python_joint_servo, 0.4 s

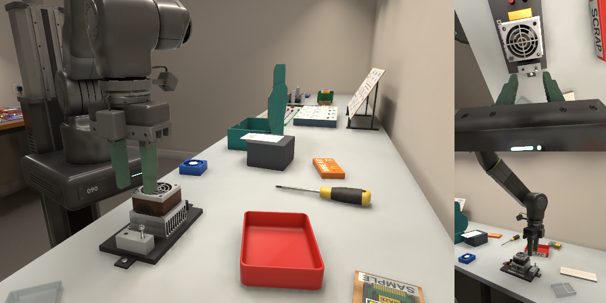R joints 11 33 95 0 52 65, 485 -147 918, 0 0 -100, 97 24 0, 41. Torso joints 438. Camera 853 -383 1089, -60 75 -29, 78 62 -1
arm.servo_j([0.187, 0.580, 1.663, -0.001, 0.899, 1.140])
arm.gripper.move(0.041)
torso.move(0.438)

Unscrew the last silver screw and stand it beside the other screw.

arm.servo_j([0.174, 0.539, 1.714, 0.001, 0.891, 1.980])
arm.gripper.move(0.047)
